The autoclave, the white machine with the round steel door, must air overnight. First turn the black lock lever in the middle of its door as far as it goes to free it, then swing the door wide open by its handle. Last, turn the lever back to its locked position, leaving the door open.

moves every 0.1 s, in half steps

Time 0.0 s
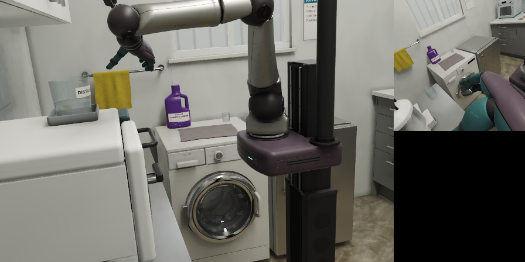C515 R446521524443560556570500571096t515488623i521606624m504606625r487607622l472604602e539489505

R502498504
Rm500498500
Ri498500500m500481499r500489501l500498501
Ri496500500m500456485r500458494l502476507
Ri495500500m502444462r502436467l506446496
Rm502458456r503448447l507439468
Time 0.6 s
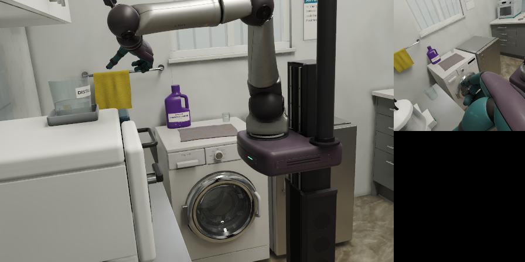C515 R446521524443560557570499571076t515488623i517605624m505553600r488551604l476564606e539489505

Ri498500500m502482468r502476456l504462454
Rl502488463
Rm500499494l500500483
Rm500500496r500501495l501500495
R502500502r500501496
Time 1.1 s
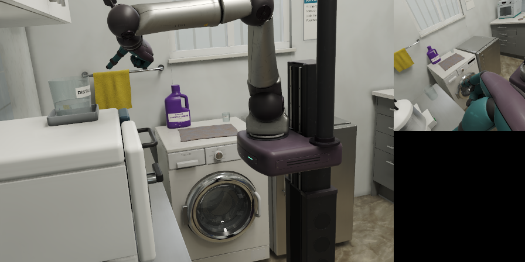C515 R446521524443560557570499571072t515488623i516605624m506544575r490540568l479539560e539489505

Rl500500499
Rl500500499e500490498
R502500504e500482496
Re500476496
Re500474494
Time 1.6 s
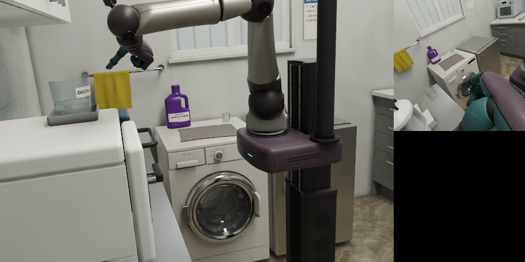C515 R446521524443560557570499571072t515488623i516605624m506544575r490540566l479539560e539487505

R504500502e501470492
Re499464492
Re499460490
Re497458488
Re495456488
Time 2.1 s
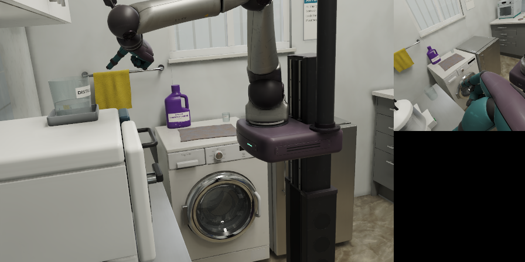C515 R446521524443560557570499571072t515488623i516605624m506544575r490540566l479539560e539479503

Re495456486
R502500504e493456485
Re493456485
Re493458485
Re493458485
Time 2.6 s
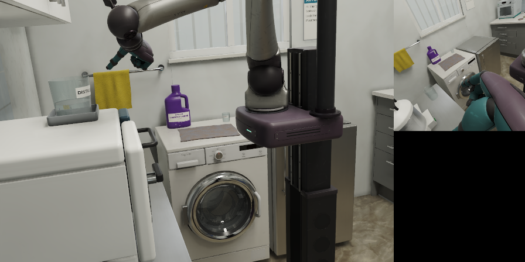C515 R446521524443560557570499571072t515488623i516605624m506544575r490540566l479539560e538470500

Re493460483
Re491460483
Re491460483
Re491462483
Re491466483
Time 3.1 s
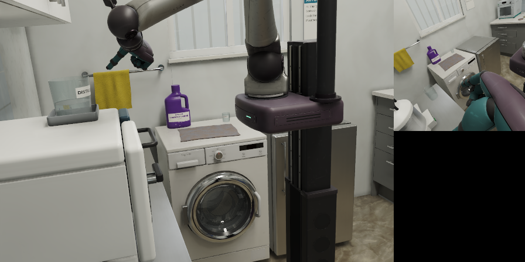C515 R446521524443560557570499571072t515488623i516605624m506544575r490540566l479539560e536462497

Re493472485
Re495478490
R502496502e495482492
Re496486494
hold
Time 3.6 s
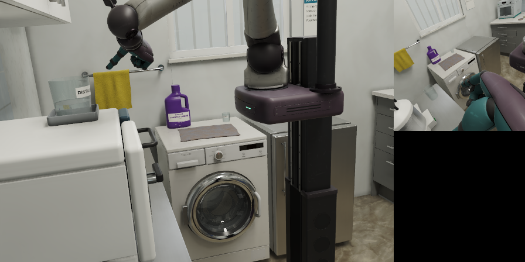C515 R446521524443560557570499571072t515488623i516605624m506544575r490540566l479539560e535457494

R504498504
hold
hold
hold
R502498504505494492500t500505501i500495501
R504500502511486485500t500512501i500489501
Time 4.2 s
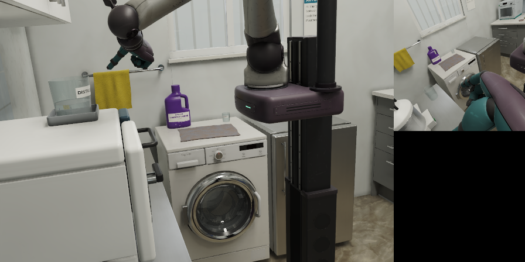C515 R446521524444560556569497572067t515491624i516602625m506544575r490540566l479539560e535456494

R506502502518478477500t500513501i500487501
R508504503520474473500t500513500i500487500
R510508503522470472500t500512500i500487500
R512510503522470472500t500513500i500487500
R516512503522468472500t500506500i500495500m500500499
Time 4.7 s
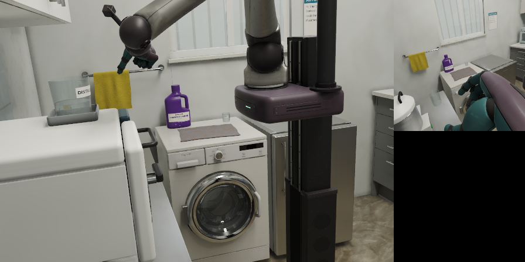C515 R448523524444563555551474582036t515511624i516581625m506544575r490540566l479539560e537456494

R516512501520470469500t501517499i501484499m500500497r500500498l500500498e520492500
R518514501520468469500t500503500i500497500m500499500r500500499l501500500e522492502
R518516501518468469500t499502500i499499500m500500501
R518518501518468469500t499497500r500500501l500500501
R518518501518468469500
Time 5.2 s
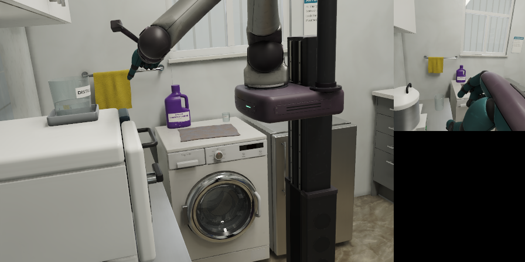C515 R451526524447567551523453585029t515517624i515577625m506544575r490540566l479539559e541454495

R520518502516466469500
R520520502516466469500
R522520502514466469500
R520520502514466471500
R520522500512466469500
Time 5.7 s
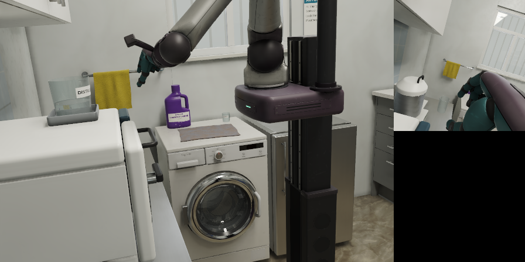C515 R455531523450573547490442581029t515517624i515577625m506544575r490540566l478539560e545450500

R520522502512466469500
R522522502510464469500e520478534
R522524500510464469500
R522524500508464469500
R522526500508464469500
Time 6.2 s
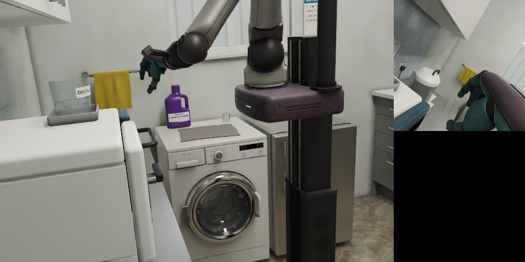C515 R460536522457580541457442569029t515517624i515577625m506544575r490540566l478539560e548445507

R520526500506464468500
R520526500504464468500
R520528498504464468500
R522528498502464470500
R522530498502464470500
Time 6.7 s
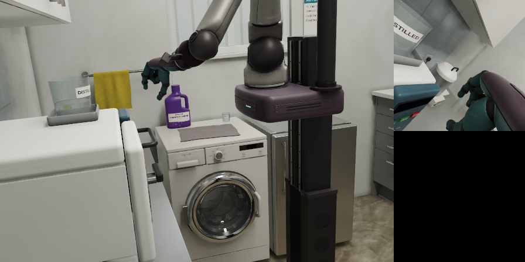C515 R464543521466588534429453552029t515517624i515577625m506544575r490540566l478539560e549441517

R522530498500464470500
R520532498498462470500
R520534496496462470500
R520534496494462469500
R521536494494462471500
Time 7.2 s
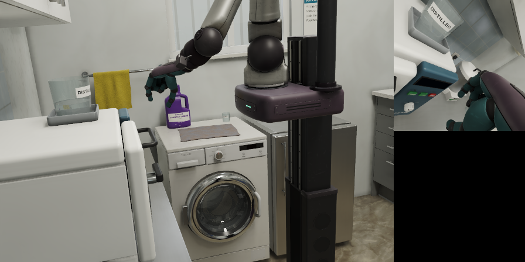C515 R468550519479594525409471530029t515517624i515577625m506544575r490540566l478539560e549438528

R519538493492462471500
R519538493490460473500
R519540493486460475500
R517540493484460479500
R515538493483464485500
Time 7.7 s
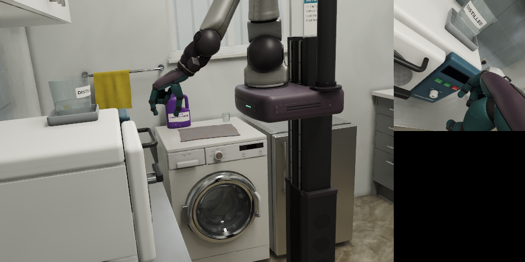C515 R472559517490599513401490504029t515517624i515577625m506544575r490540566l478539560e549437533

R513534493485468489500
R513532493487472491500
R512528495486476493500
R510526497486476495500
R508524497486478497500
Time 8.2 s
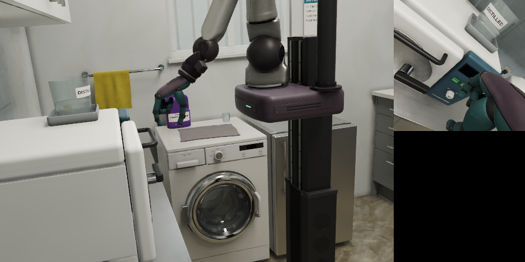C515 R474566515494600502401495486029t515517624i515577625m506544575r490540566l478539560e544437533

R506524494484478501500
R507530490482474505500
R507534488477470508500e410518523
R505536484475466514500e388530518
R505536482472466520500e373542512
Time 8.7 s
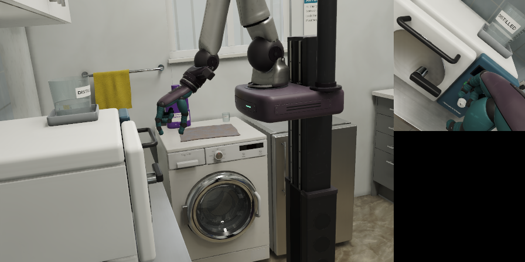C515 R475572512490599487406486467029t515517624i515577625m506544575r490540566l478539560e528440536

R503536482472466526500e359558501
R501534484474470530500e354576497
R499532486477472534500e352590493
R499528488481476539500e356604493
R497526490483480541500
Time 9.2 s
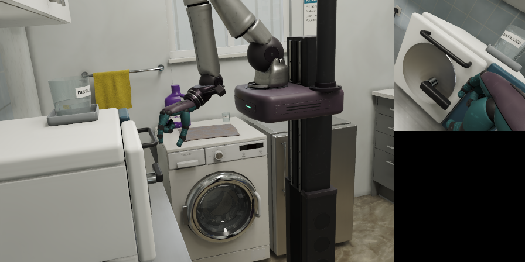C515 R474579507473591468421460453029t515517624i515577625m506544575r490540566l478539560e500455536

R495526490485482543500
R493526491487484545500
R491524491491488545500
R492522493493492542500
R494518496495494536500e446600504
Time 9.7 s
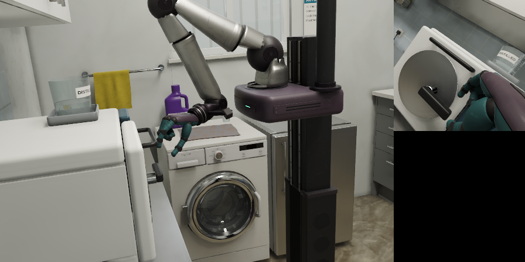C515 R471583505451576457442435451029t515517624i515577625m506544575r490540566l478539560e478480535

R498512498496496526500e463568509
hold
hold
hold
hold
R497510490504504504500
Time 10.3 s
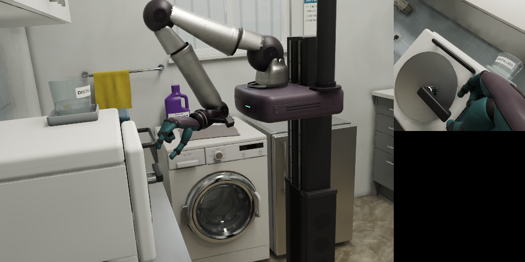C515 R471584504446571456448430451029t515517624i515577625m506544575r490540566l478539560e473489536

R492522477508510507500
R482536467511516511500
R477542466515520513500
R472544470513518513500
R472540478511514511500t500506500i500494500
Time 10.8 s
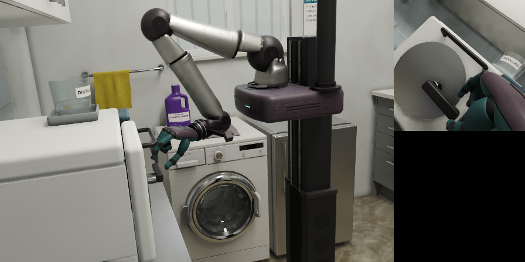C515 R467591499437570467448430451029t515517624i515577625m506544575r490540566l478539560e471497531

R473532484t500513500i500488500
R477524490i500488500
R486516495t500507500i500488500
Rt500500499i500499499
Rt500503499i501497499m500500498r500500498l501500499
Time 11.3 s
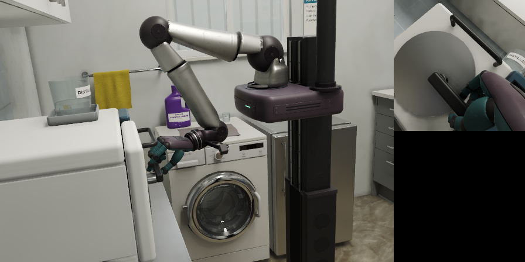C515 R462596496434569471449430451012t515527624i515564626m506544575r490540566l478539560e470501529

Rt500507498i501495498m500500497r500500497l501500497
R502498502t500509498i501492498
Rt501509498i501492498m500500497r500500497l501501497
Rm500500497r500500497l501501497
Rm500500497
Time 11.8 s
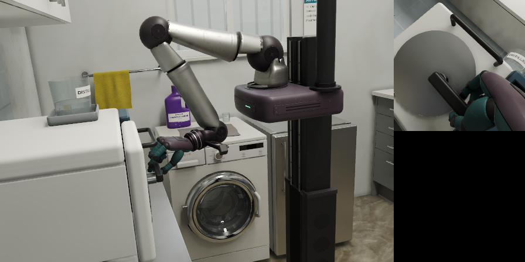C515 R462596496434569471448430451009t516529623i516562624m506544570r490540562l479540555e470501529

Rt500510498i501492498m500500497r500500497l500500498
Rt500511497i501491497m500500497l500500498
R506496504t500512497m500500497r500501497l500500498
Rm500500497l500501498
Rm500500497r500501498
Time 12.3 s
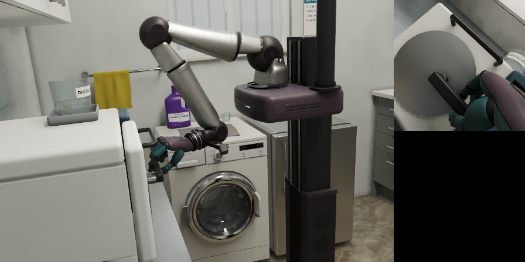C515 R462596496434569471448430451008t516529623i516561624m506544565r490541558l479540552e470501529

hold
Rm500501498r500501499l500501499
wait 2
R504488502509500509500r499501499
R504482502519500515500
R504474500528498522500
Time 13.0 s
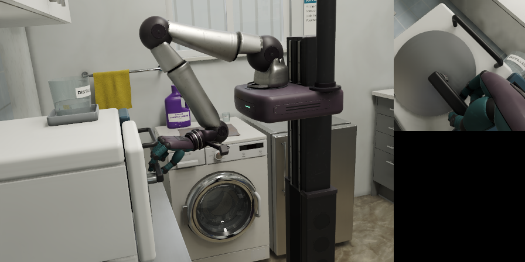C515 R462595496431568474451430448009t517529624i516561624m506545563r490542556l478542551e471501527

R504470496534496527500
R504468494538494529500
R505468492538492529500
R507470490538492529500
R509468489538490529500
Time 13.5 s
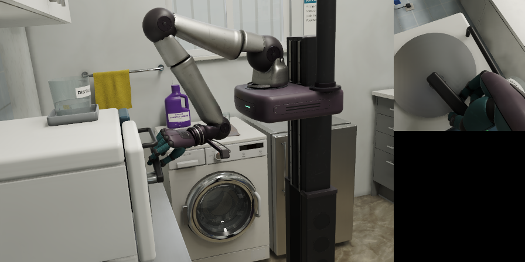C515 R462590495420558488466438429008t517529624i516560624m506545563r490542556l478542551e475496518

R509470485538488527500
R507470483540488527500t497512497i501493498
R508474481540486525500
R508476479540486525500
R508480477540484525500
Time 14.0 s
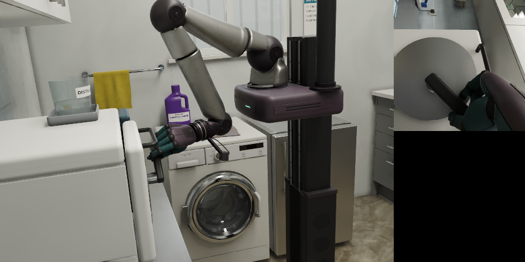C515 R462584492410544495483456412008t517530624i516560624m506545563r490542556l478542551e483490507

R508482475538484525500
R506484472538482523500
R508486471541482521500
R508488471541482519500
R510490471541484519500t498513496i501496499
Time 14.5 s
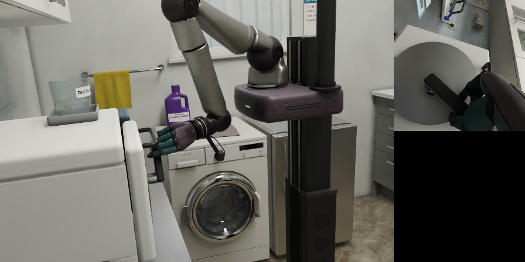C515 R463580487405530495500482402007t516529624i516557623m506545563r490542556l478542551e492484499

R510494471541488515500
R510496473539492511500
R510498477534496507500t499513496
R509500483528498504500
R507500486518500503500
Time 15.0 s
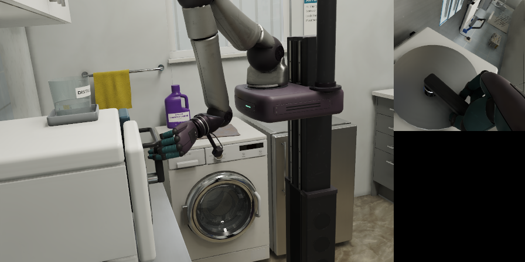C515 R464579482403522497505508400007t515529624i517557623m506545563r490542556l478542551e501477494

R505504492508500501500t500510497i500498499
R502502500492500497500t500504499i500499500
R501504508479500492500t500499500i500502500e467520516
R499502514469500492500t500498500i500504501
R498504520467500491500t500496500i500506501
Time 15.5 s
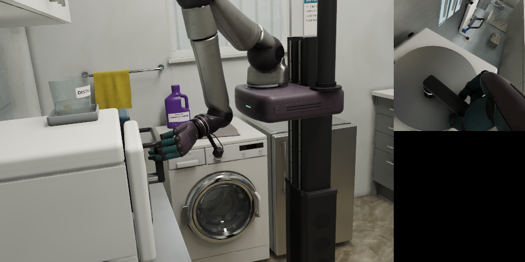C515 R464580482403524495506503400010t515527624i517559623m506546563r490542556l478542551e499478495

R497502518476500494500t500488500i499515501m500498504r500500503l500499504
Rt500490500i499515501m500496507r500499504l500499503
Ri499513501m500499507r500500505l501498506
Ri499506501m500498509r500500504l500499503
Rm500500507r500500503l500500503
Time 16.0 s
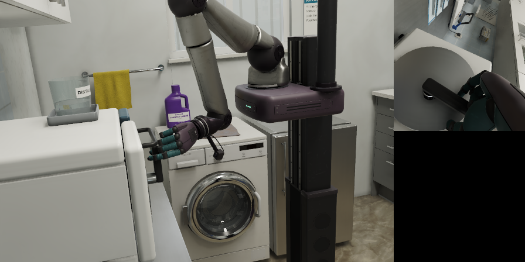C515 R464580484404525492506492400028t515516624i515577625m506543569r490542562l478540556e495482496

Rt500500501m500501508r500500502l500500502
R504498504m500502508r500500502
R518490505m499503508
R532478506497504492500m499503507l501500501
R540466507493508483500m500502503r500499501
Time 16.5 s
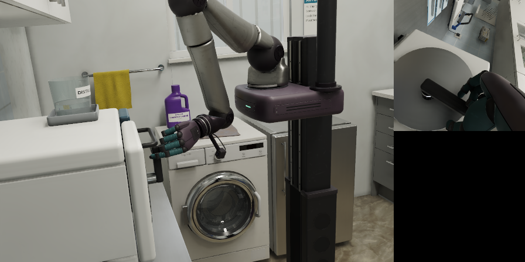C515 R466579484404526493505492400029t515516625i515577626m506544579r490542564l478540558e496481496

R539456509490514473500m500501498
R531450510488516467500m500500496l500499501
R519448509487518461500r500499501
R509448511485518459500m500499498
R501450512485520459500t500501500i500499500m500499498
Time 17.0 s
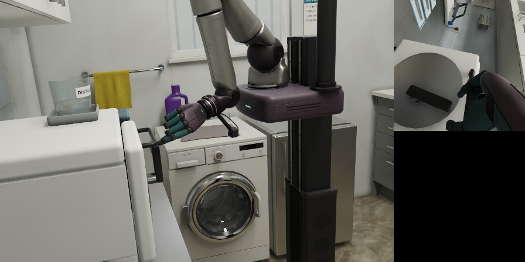C515 R472570486412547500491484402029t515516625i515577626m506545576r490540566l478539560e505460509

R497454514485520459500
R491458515485520459500t500503499i500497499
R487462515485518457500t501508499i501492499m500500498r500500499l501501499
R483464517485518457500t500502500i500498500m500500499r501500500l501500500
R481468519485518459500t500506499i500494499m500500498r500500499l501500499
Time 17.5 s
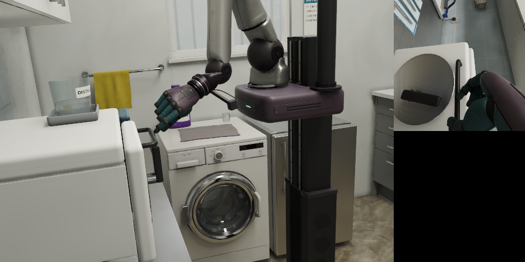C515 R471562488430572505472479406020t515522624i516571625m506544574r490540565l479539559e522443529

R476474520485520459500t500499500i499500500m500500501r500500501l500500501
R472482522485520459500t500505499i500495499m500500499r500500499l500500499
R468490522485518459500t500500501i500500501m500500501r500500501l500500501
R468500524487516463500t500506499i501494499m500500499r500500499l500500499
R468512524490514469500t500501500i500499500m500500501r500500501l501500500
